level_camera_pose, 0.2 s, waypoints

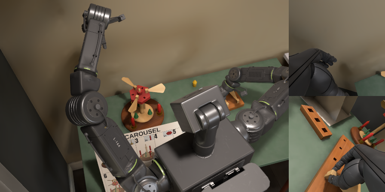R 275 1382 938, 2 100 -1, -94 2 -34, 2, tips 12 27 104, 14 48 106, 6 37 57, -8 34 52, -18 34 46. L -219 852 897, 0 100 0, 48 0 -88, 81, tips 13 10 103, 18 -89 104, 3 -90 105, -11 -90 102, -24 -88 86. Base. Camera 1439, -5 80 59, 100 6 0
R569845485502600499406502466002t500500500i500500500m500500500r500500500l500500500 L445713474500600500548500412081t500500500i500500500m500500500r500500500l500500500 B500500500

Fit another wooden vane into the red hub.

R569842485502600499406502466001t501508498i501492497m500500497r500500498l500500498
